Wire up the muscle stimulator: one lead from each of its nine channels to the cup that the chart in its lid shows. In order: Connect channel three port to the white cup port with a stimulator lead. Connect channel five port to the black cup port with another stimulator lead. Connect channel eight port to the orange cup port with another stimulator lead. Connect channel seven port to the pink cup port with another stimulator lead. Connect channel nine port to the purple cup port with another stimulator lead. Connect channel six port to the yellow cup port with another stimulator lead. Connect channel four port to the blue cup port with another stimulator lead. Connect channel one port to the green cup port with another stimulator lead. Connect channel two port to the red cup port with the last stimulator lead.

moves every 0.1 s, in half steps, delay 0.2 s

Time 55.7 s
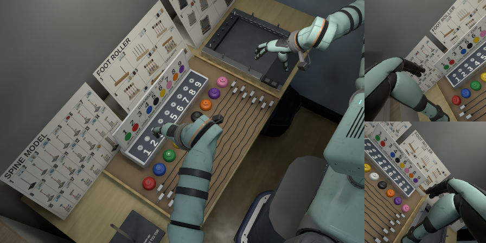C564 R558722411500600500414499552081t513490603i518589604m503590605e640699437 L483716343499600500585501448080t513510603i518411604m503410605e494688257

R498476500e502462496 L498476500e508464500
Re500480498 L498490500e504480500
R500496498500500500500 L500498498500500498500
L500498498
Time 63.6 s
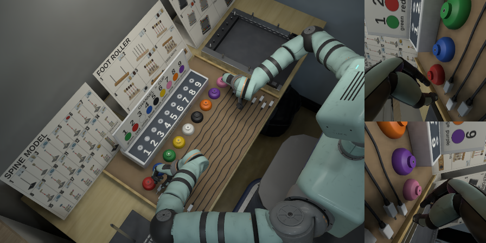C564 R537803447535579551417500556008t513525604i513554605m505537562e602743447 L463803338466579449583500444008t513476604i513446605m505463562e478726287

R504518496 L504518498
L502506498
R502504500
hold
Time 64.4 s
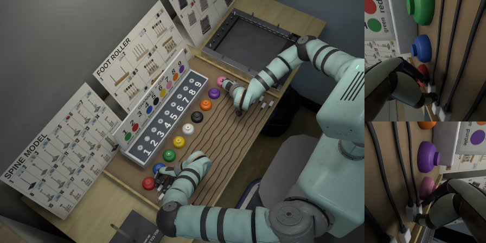C564 R538811447539571559417500556007t512525604i513552605m505537562e599749443 L463811337460571442582500443008t513476604i513446605m505463562e481734293

R500500500t500505500i500495500 L502498500t500495500i500505500
Rt500505500i501494500 L500500500i500505500
R500498500t501505500i501493500 Lt500496500i501506500
R502500498t502505498i501494498 Lt500499500i500503500
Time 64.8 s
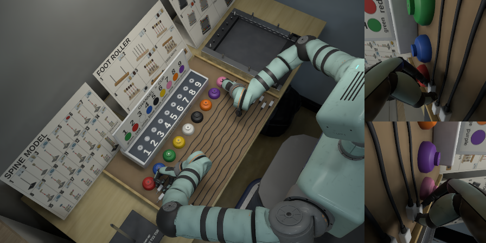C564 R538812448539571559417500556004t512527605i513551606m505537562e599749443 L463812337460571442582500443005t513474604i513449606m505463562e481734293

R502500498t502511496i502489495m500500498 L502500500t501493498i501508497m500500499
Rt503517493i503484492m500500497 Lt501487495i502513494m500500497
Ri503484493 Lt502484494i503516493
R500494498i503484493m500500497e494492504 L502494498502500498500m500500497
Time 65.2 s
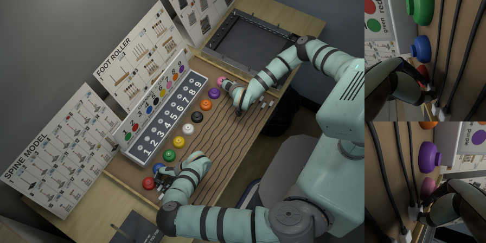C564 R538812448539571559417500556002t512528604i513549606m505537562e599749443 L462812337460571442582500443002t512472605i513451606m505463562e481734293

R498486498492502506500 L502486500510498495500t502485495i503516494m500500497
R496474498483502513500t503512496i502487495m500500497 L500476502518496491500e489472479
R494458494479504519500t502507498i500492497 L502464504527496487500m500500497
R489450485475504523500i500492498m500500497 L506452508531496486500
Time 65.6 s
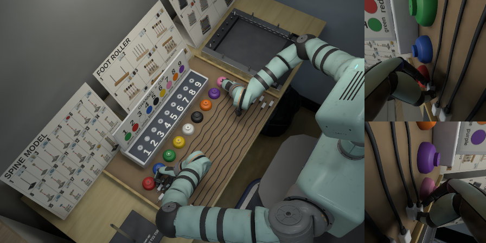C564 R537811448538573556417500556001t512530604i514548605m505537558e599747444 L462811338462573444583500444001t512471604i514452605m505463558e480733292

R476452467473504525500 L511446521533494484500
R464456452471504522500t502509498i502490497m500500498 L518444531533494484500t503484494m500500498
R461460446471504522500t502508498i502491497m500500498e486490501 L520444535533494484500
R461462446473504523500 L522444539533494484500
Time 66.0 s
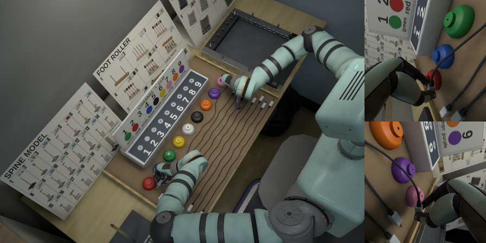C564 R533802443526588541419497558002t512529604i513549606m505537555e603742448 L464802341472588461585503447001t512471604i515452606m505463556e478725284

R463462446473502523500i501492497 L520446541531496484500t504485494m500499498
R461462446473502525500t501508498 L516448545533496484500e498478494
R461464444473504525500 L509454551533494486500e498482498
R459468444471504522500t501509497i501491497 L499462554533494486500
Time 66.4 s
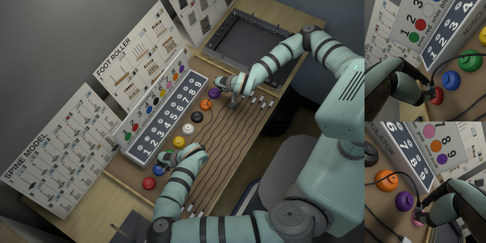C564 R524794431511597520421497561002t513528604i514548606m505537554e600741448 L469791351485598483588505452001t512470604i515452606m505463554e477719280

R455472446471504522500t501511496i501490496m500501499 L489470559533496484500
R453476447473504525500t502513496i502488496 L479476561533496484500
R451480447473502525500t502514496i502486495 L473482559533494484500
R451484447473502523500t502515495i503485494e479518481 L471488559535494484500
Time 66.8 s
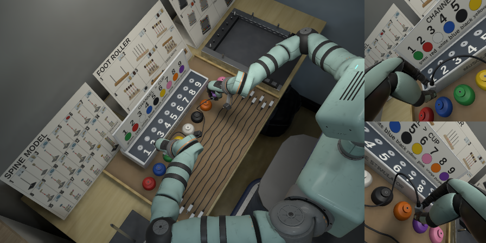C564 R513788417494600498424497565002t513529604i513548606m505537553e596743446 L469783364498600508590506457001t513471604i515452606m505462553e477717280

R451486447473504525500t502516494i503483493e477520479 L469490558535496486500
R451490449473504525500 L469494556533496486500
R450498453471504524500 L471500553533494486500
R458508464471504524500i503484493 L472506545535494486500
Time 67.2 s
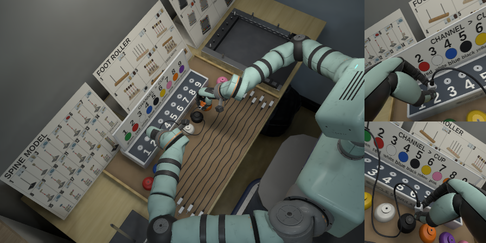C564 R501784405476594478426497567001t513529604i514548606m505538553e591747441 L462779378509594532592504462001t513471604i515452606m505462553e477721282

R473524481473502525500 L478520531535494486500
R488534495475502525500 L487528515533494486500
R498532502479504521500 L494526504527496487500
R502522504483502515500 L498520500520496491500e510532493
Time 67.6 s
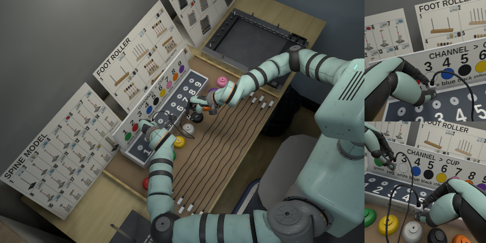C564 R491786397459582459428499570001t512529604i513548605m505538553e591755436 L456781389518581555594502467001t513471604i515452606m505462553e479730285

R502510502t502515495i503485494 L498510498
Rt502510497i502489496 Lt504485495
Rt502507498i501493498
hold
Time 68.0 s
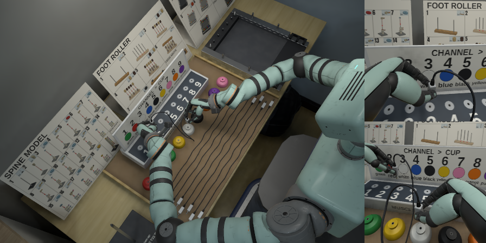C564 R490791397450571450429500571001t512529604i514548606m505538553e596761434 L455785390522571567595500469001t513471604i515452606m505462553e481736283

hold
Rt501507498i501492497
R502506500500502502500 L504506498502500500500
R504520500500502504500 L504524498506500500500
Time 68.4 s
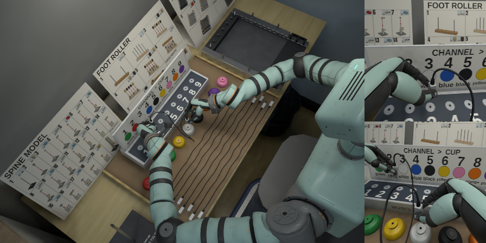C564 R490791397450571450429500571002t513529604i514549606m505538553e596761434 L455785390522571567595500469001t515471604i515452606m505462553e481736283

R504528500502500504500 L504532498508500500500
R502526500502500504500 L504526498508500502500
R502518498502500504500 L502518498506500502500
R502506498 L502506500504500500500t501485495i502516493
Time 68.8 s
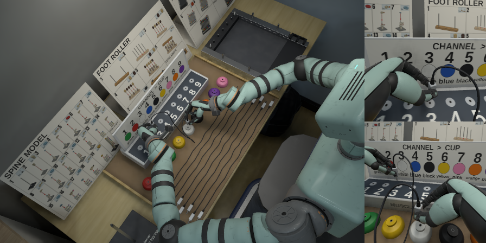C564 R490796397449570451430498571002t513529604i514549606m505538553e598764432 L456790390522568570595501469001t515471604i515452606m505462553e483742282

hold
L502496498
hold
hold
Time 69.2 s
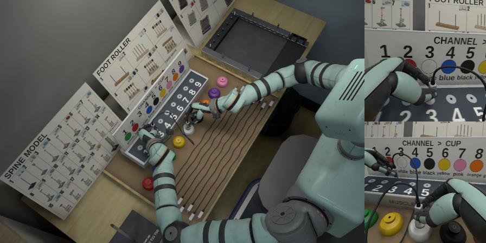C564 R490798397447570451430497571002t513529604i514549606m505538553e598765430 L455793390522566572595502469001t515471604i517452606m505462553e485745282

Lt503484494i498516492
hold
R502498500 L502498500496500498500
R504500500502500500500 L502498498490500493500
